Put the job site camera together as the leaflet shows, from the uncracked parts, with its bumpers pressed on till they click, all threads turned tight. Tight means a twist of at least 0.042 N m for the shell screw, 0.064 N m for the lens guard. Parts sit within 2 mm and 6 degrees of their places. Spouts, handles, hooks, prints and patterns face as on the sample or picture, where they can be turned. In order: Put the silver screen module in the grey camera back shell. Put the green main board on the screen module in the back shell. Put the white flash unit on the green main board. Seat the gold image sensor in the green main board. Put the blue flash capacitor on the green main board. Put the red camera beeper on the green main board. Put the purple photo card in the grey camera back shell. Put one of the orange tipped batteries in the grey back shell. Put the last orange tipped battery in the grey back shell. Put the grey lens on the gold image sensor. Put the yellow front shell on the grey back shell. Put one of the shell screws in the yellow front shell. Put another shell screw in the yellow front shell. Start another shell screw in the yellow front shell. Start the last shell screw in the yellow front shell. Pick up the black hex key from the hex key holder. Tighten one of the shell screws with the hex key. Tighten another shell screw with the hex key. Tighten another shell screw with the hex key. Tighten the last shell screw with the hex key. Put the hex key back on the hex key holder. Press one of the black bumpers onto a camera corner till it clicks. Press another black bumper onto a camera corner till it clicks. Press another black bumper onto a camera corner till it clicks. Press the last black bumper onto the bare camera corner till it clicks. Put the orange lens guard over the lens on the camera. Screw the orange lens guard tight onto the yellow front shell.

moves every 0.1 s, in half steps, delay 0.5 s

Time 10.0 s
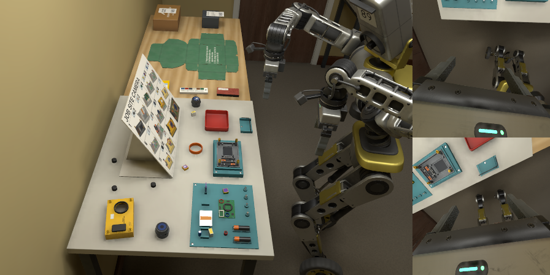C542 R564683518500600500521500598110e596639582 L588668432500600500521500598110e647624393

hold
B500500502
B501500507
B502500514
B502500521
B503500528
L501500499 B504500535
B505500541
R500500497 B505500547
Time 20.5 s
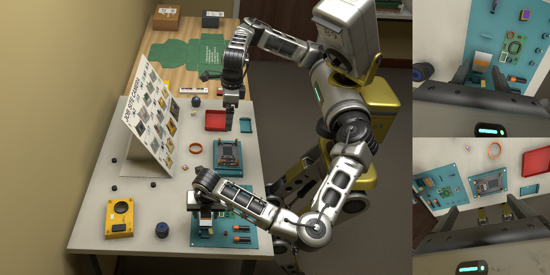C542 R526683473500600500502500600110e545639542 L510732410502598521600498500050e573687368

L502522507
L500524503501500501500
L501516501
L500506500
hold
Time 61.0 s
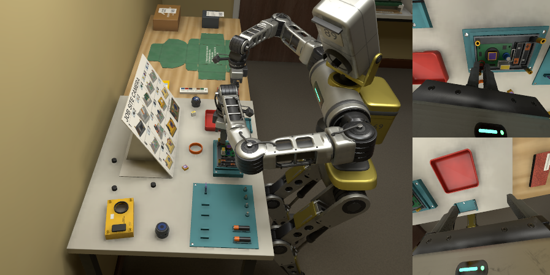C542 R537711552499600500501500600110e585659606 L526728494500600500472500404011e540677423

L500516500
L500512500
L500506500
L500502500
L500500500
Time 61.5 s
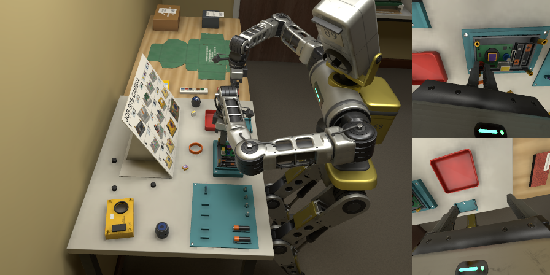C542 R538711552499600500501500600110e585659606 L526729494500600500473500404011e540678423

hold
hold
L500500500500500500523
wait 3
L500494500
L500482500
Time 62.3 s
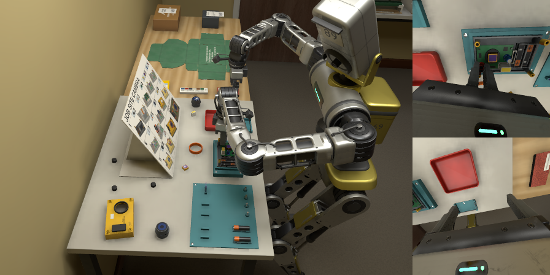C542 R538711552500600500501500600110e585659606 L526730494500600500473500404011e540678423

L496468487
L488454466500496500500
L479456441500490500500
L473474418500488500500
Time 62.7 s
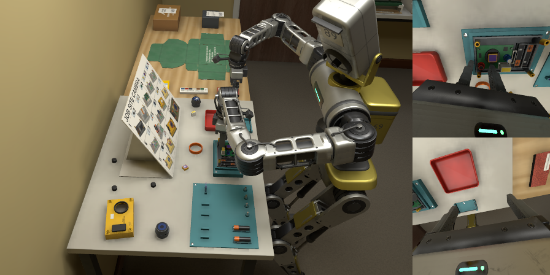C542 R537711552499600500501500600110e585659606 L526730494500600500473500404034e540678423

L469490403500486500500
L468498401500486500500
L468502401500486500500
L468504401499486499500e529492427
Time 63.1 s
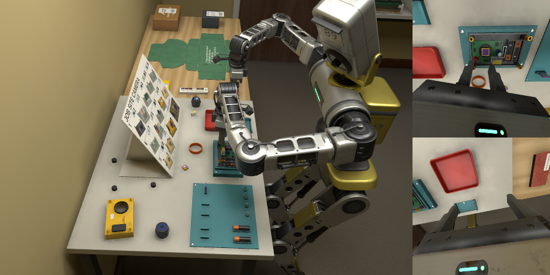C542 R537711552499600500501500600110e585659606 L525722489500600500475500403034e539675420

L468508401499486499500
L469514403499486501500
L473528418499488501500
L481542442500492500500
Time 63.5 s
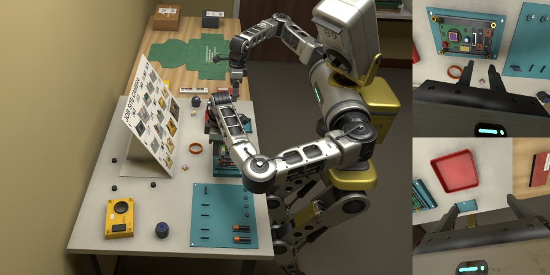C542 R537711552499600500501500600110e585659606 L518720469500600501486501401034e543674403

L490538468
L496520487
hold
hold
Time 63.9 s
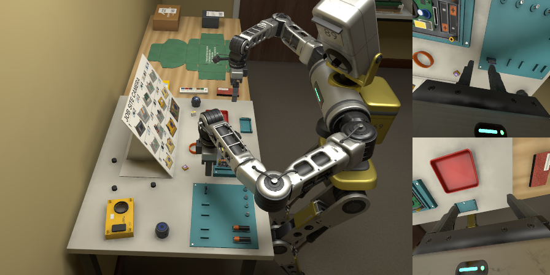C542 R537711552499600500501500600110e585659606 L511722447500600500496500400034e550673388

hold
hold
L501510501
L501520501500502500500
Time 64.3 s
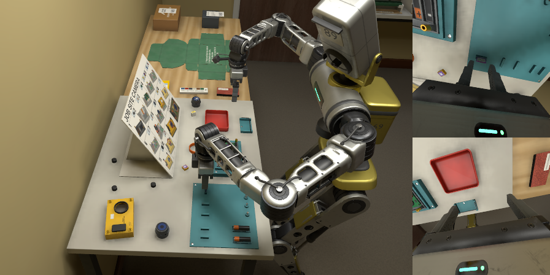C542 R538711552499600500501500600110e585659606 L509728441500600500499500400034e553676384

L501526501
L501526501
L500516500
hold
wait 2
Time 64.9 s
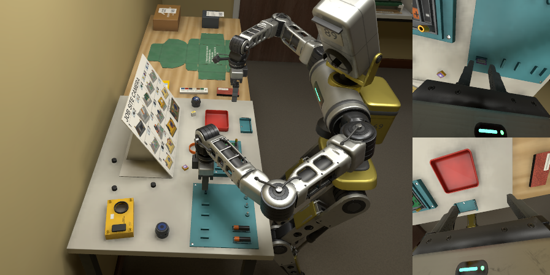C542 R537711552499600500501500600110e585659606 L509731441500600500498500400034e553677384

L500500500500500500466
hold
hold
hold
L500494500
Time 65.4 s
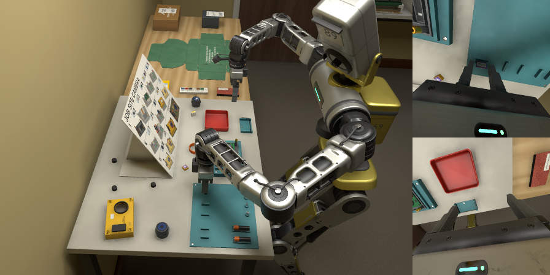C542 R537711552499600500501500600110e585659606 L509734442500600500498500400034e553678384

L500484500
L503464506500488500500
L507444513500464500500
L516440527500444500500
L526450542499432499500e483482520
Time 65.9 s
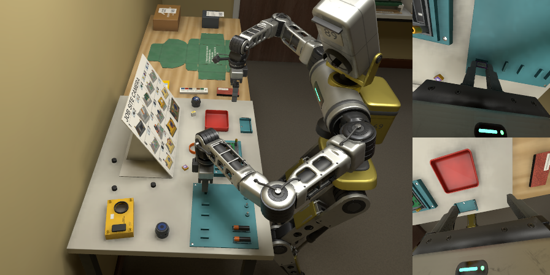C542 R537711552499600500501500600110e585659606 L509734442500600500498500400023e553678384

L532466553499424499500e481486526
L536480557500422500500
L536490557500422500500
L538494559501422499500
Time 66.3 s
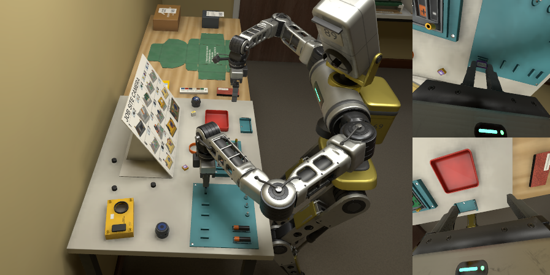C542 R537711552499600500501500600110e585659606 L510727443500600500510500401023e553676384

L538498562501422499500
L538500562500422500500
L538508562500428500500
L536520557500438500500
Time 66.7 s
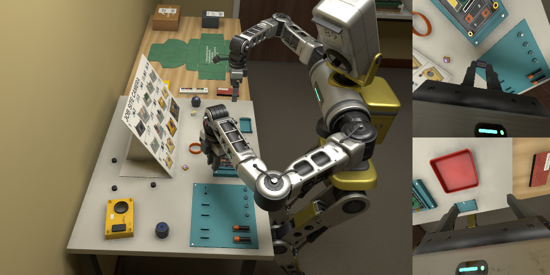C542 R538711552500600500501500600110e585659606 L516719453500600500560500420023e549673390

L526532542501456499500
L510534518501478499500
L503526503
L500512500
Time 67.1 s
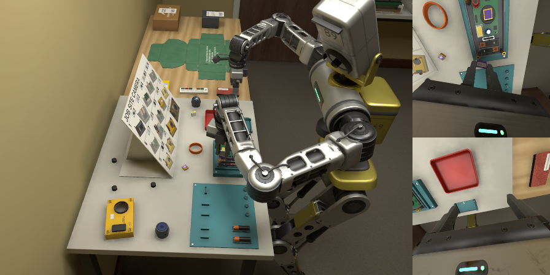C542 R537711552499600500501500600110e585659606 L525718467500600500594500467023e545676398

L500504500
hold
hold
L500502500
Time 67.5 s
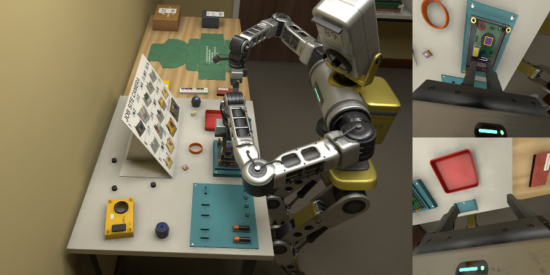C542 R537711552499600500501500600110e585659606 L530724476500600500600500499023e543680405

L500506500500502500500
L500510500
L500512500
L500508500
hold
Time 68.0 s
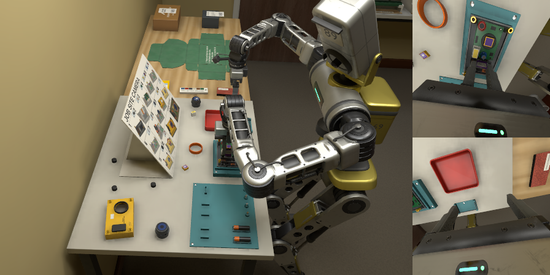C542 R537711552499600500501500600110e585659606 L530725475500600500600500499023e544681405

hold
L500518500
L501534501
L501528501
